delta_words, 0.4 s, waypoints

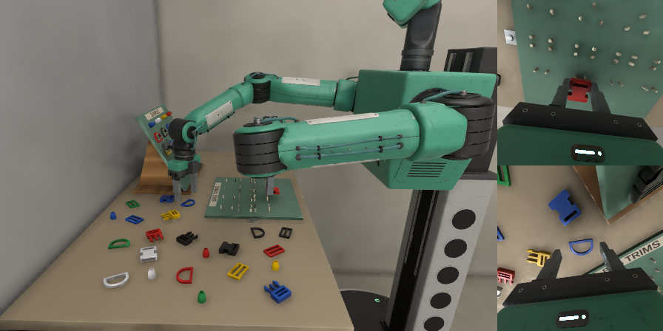R -196 413 906, 0 100 0, 46 0 89, 71. L 81 404 933, 0 100 -1, 1 1 100, 37. Base. Camera 453, 1 33 95, 100 -2 0

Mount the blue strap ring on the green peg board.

R right 2 down 12 away 1 tipaway 0 L left 1 down 8 near 1 tipaway 0 close 37 B500500500
